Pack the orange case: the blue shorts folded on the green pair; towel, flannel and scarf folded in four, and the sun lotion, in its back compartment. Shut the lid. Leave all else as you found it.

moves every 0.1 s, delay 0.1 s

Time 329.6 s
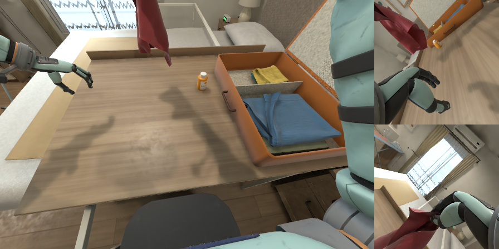C557 R468503373487592536468462587000t512536603i518545605m504545604e539496295 L411574334503600502420504440043t512489605i518433606m504432605e375560256 E491546

hold
hold
hold
hold
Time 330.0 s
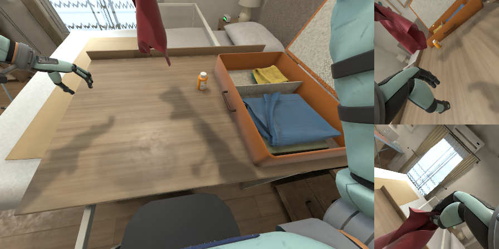C557 R468503373487592536468462587000t512536603i518545605m504545604e539496295 L411574334503600502420504440043t512489605i518433606m504432605e375560256 E491546

hold
hold
hold
hold
hold
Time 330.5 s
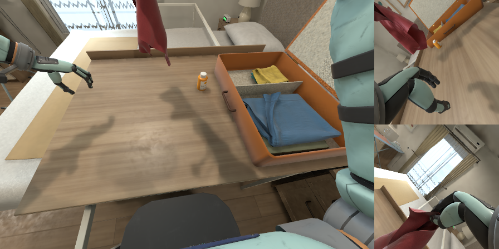C557 R468503373487592536468462587000t512536603i518545605m504545604e539496295 L411574334503600502420504440043t512489605i518433606m504432605e375560256 E491546

hold
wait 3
Le500496501
Le495482496
Le492469492
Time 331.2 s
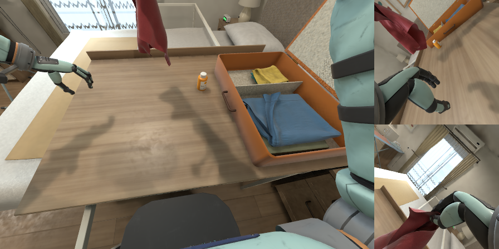C557 R468504373487592536468462587000t512536603i518545605m504545604e539496295 L411574334503600502420504441043t512489605i518433606m504432605e375559256 E491546

Le494466494
Le497468496
Le499470496
Le501471498
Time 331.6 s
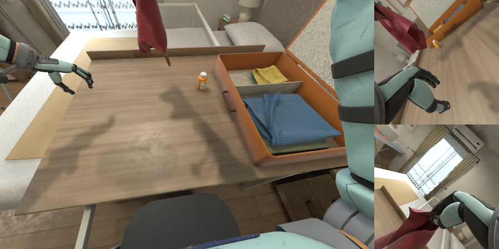C557 R468504373487592536468462587000t512536603i518545605m504545604e539496295 L411574334503600502420504440043t512489605i518433606m504432605e372545252 E491546

Le502474498
Le503476500
Re497503501 Le505477501
Le506479502
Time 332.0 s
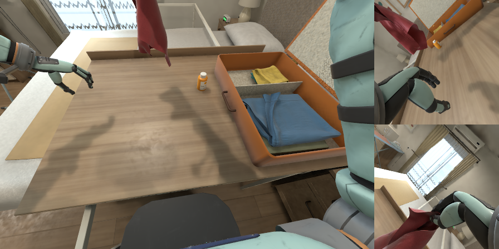C557 R468504373487593536468462587000t512536603i518545605m504545604e539496295 L411574334503600503420504440043t512489605i518433606m504432605e373532250 E491546

Le507478502
Le508478504
Le509479504
Le510479505
